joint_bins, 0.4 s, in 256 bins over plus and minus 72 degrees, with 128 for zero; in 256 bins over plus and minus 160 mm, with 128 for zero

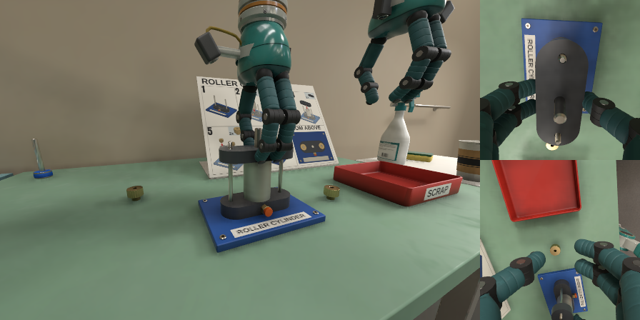R joints 110 72 -60 100 104 -105 -139, 497 -228 184, 1 1 -100, -97 -26 -1, 29, tips 0 -24 145, 12 23 147, -12 23 147. L joints 133 40 -93 99 -68 77 106, 443 -18 103, 0 1 -100, 91 41 0, 40, tips 0 29 145, 12 -29 146, -12 -29 146. Torso joints 410. Base. Head 1 13. Camera 193 2 142, 97 2 -22, 2 -100 0

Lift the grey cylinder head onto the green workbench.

128 128 128 128 128 128 128 59 128 128 128 128 128 128 128 128 128 131 129 130 126 131 132 126 52 128 127 128 128 129 128 128 129 128 128 128 128 128 128 128
